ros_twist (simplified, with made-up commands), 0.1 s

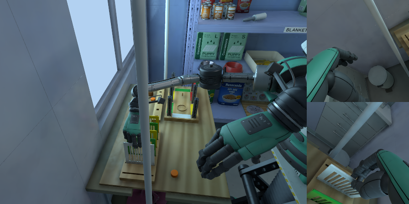R 609 -52 153, 0 9 -100, -1 100 9, 0, tips 15 40 123, 23 52 125, 6 52 125, -10 40 61, -21 40 55. L 349 200 418, 0 0 -100, -98 -18 0, 96, tips 15 12 123, 21 -106 124, 4 -106 125, -13 -107 122, -28 -104 102. Base. Camera 473 465 754, 11 -80 -59, -99 -12 -1

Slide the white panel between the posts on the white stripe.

right_twist: {linear: {x: -0.007, y: -0.016, z: 0.179}, angular: {x: 0.00, y: 0.00, z: 0.00}}
right_gripper: {position: 0.000}
right_thumb: {thumb_x: 0.000, thumb_y: 0.000, thumb_z: 0.000}
right_index: {index_x: 0.000, index_y: 0.000, index_z: 0.000}
right_middle: {middle_x: 0.000, middle_y: 0.000, middle_z: 0.000}
right_ring: {ring_x: 0.000, ring_y: 0.000, ring_z: 0.000}
right_little: {little_x: 0.000, little_y: 0.000, little_z: 0.000}
left_twist: {linear: {x: 0.000, y: 0.000, z: 0.000}, angular: {x: 0.00, y: 0.00, z: 0.00}}
left_gripper: {position: 0.096}
left_thumb: {thumb_x: 0.000, thumb_y: 0.000, thumb_z: 0.000}
left_index: {index_x: 0.000, index_y: 0.000, index_z: 0.000}
left_middle: {middle_x: 0.000, middle_y: 0.000, middle_z: 0.000}
left_ring: {ring_x: 0.000, ring_y: 0.000, ring_z: 0.000}
left_little: {little_x: 0.000, little_y: 0.000, little_z: 0.000}
cmd_vel: {linear: {x: 0.000, y: 0.000}, angular: {z: 0.00}}
